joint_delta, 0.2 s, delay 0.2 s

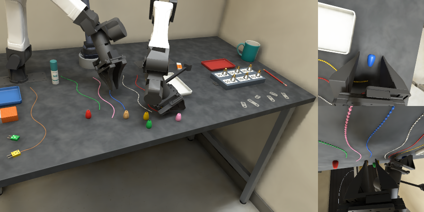R joints 62 6 122 19 119 38, 289 4 48, 65 19 -74, -27 96 1, 22. L joints 29 42 82 72 115 -57, 418 222 17, -1 50 -87, 100 0 -1, 58. Camera 1101 -306 582, -69 44 -57, 46 88 12

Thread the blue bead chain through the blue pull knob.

R497518527458499497500 L500501497498500495476
